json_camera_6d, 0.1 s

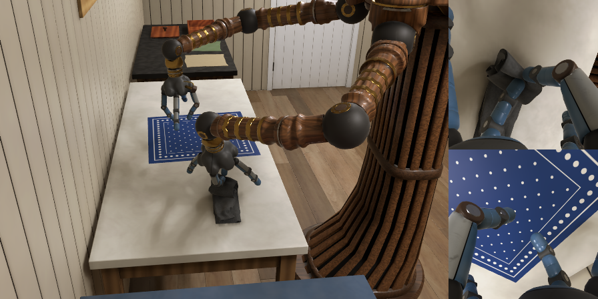R -177 -138 1895, 9 88 47, -100 6 7, 40, tips 0 -29 179, 146 0 157, 0 30 179, -146 0 157. L -4 90 1548, 14 56 81, 27 -81 52, 3, tips 0 12 175, 121 0 175, 0 -11 174, -120 0 176. Base. Camera 1689, 0 -88 -47
{"right": {"position": [-0.177, -0.138, 1.895], "rotation": [-0.035, 0.470, -0.882, -0.996, 0.061, 0.072], "gripper": 0.040, "thumb": [0.000, -0.029, 0.179], "index": [0.146, 0.000, 0.157], "middle": [0.000, 0.030, 0.179], "ring": [-0.146, 0.000, 0.157]}, "left": {"position": [-0.004, 0.090, 1.548], "rotation": [-0.953, -0.147, 0.265, 0.269, -0.813, 0.517], "gripper": 0.003, "thumb": [0.000, 0.012, 0.175], "index": [0.121, 0.000, 0.175], "middle": [0.000, -0.011, 0.174], "ring": [-0.120, 0.000, 0.176]}, "base": [0.000, 0.000, 0.000]}

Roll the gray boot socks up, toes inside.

{"right": {"position": [-0.177, -0.138, 1.895], "rotation": [-0.035, 0.470, -0.882, -0.996, 0.061, 0.072], "gripper": 0.040, "thumb": [0.000, -0.029, 0.179], "index": [0.146, 0.000, 0.157], "middle": [0.000, 0.030, 0.179], "ring": [-0.146, 0.000, 0.157]}, "left": {"position": [-0.003, 0.097, 1.538], "rotation": [-0.974, -0.110, 0.198, 0.187, -0.885, 0.427], "gripper": 0.001, "thumb": [0.000, 0.012, 0.175], "index": [0.121, 0.000, 0.175], "middle": [0.000, -0.009, 0.173], "ring": [-0.119, 0.000, 0.175]}, "base": [0.000, 0.000, 0.000]}
